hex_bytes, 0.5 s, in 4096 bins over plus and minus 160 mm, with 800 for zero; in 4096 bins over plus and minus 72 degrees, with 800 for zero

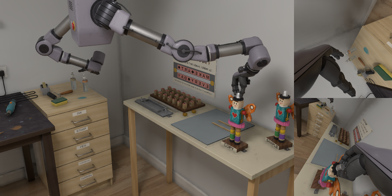R 410 565 1456, 0 100 0, -32 0 95, 18, tips 15 30 125, 22 63 126, 5 62 126, -11 40 66, -27 38 59. L -415 631 2106, -84 42 33, -46 -24 -86, 96, tips 15 12 123, 26 -105 124, 5 -106 125, -16 -106 122, -40 -102 103. Base. Camera 1643, -1 37 93, 100 3 0

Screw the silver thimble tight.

7F580B804802801D3AFE78168967CF7F67B67E08007A57D38028007C78018047DC800800800800800800000800800800800800800800800800800800800800800800800800800
